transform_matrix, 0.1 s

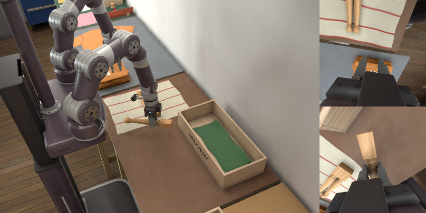R 369 -41 886, 1 -2 -100, -55 -83 1, 29. L 306 351 981, 0 0 -100, -100 0 0, 35. Base. Camera 55 -1057 1923, 25 71 -66, 92 -38 -6
right matrix: 0.834 -0.551 0.009 0.369 -0.551 -0.834 -0.019 -0.041 0.018 0.011 -1.000 0.886; gripper: 0.029
left matrix: -0.004 -1.000 -0.002 0.306 -1.000 0.004 0.000 0.351 0.000 0.002 -1.000 0.981; gripper: 0.035
base: 0.000 0.000 0.000

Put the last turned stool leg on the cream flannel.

right matrix: 0.682 -0.731 0.013 0.380 -0.731 -0.683 -0.014 0.006 0.019 0.000 -1.000 0.891; gripper: 0.000
left matrix: -0.004 -1.000 -0.003 0.306 -1.000 0.004 -0.001 0.351 0.001 0.003 -1.000 0.981
